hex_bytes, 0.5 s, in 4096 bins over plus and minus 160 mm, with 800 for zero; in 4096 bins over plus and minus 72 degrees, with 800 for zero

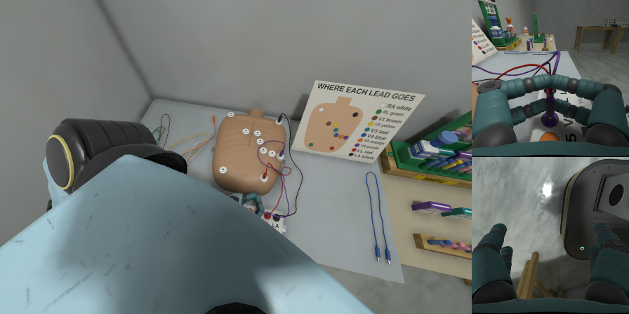R 157 929 -329, -3 100 -4, -80 0 60, 112, tips 19 -66 131, 19 66 131, -19 66 131, -19 -66 131. L 99 566 91, 98 7 -20, -20 0 -98, 0, tips 19 5 107, 19 -5 108, -19 -10 108, -19 11 108. Base. Head 40 62. Camera 1439, 0 88 47, 100 0 0

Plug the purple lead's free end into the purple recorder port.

8008008008008008000008008008008008008008008008008008008007BC7FF7F6800800800FFF800800800800800800800800800800800800800800800800800
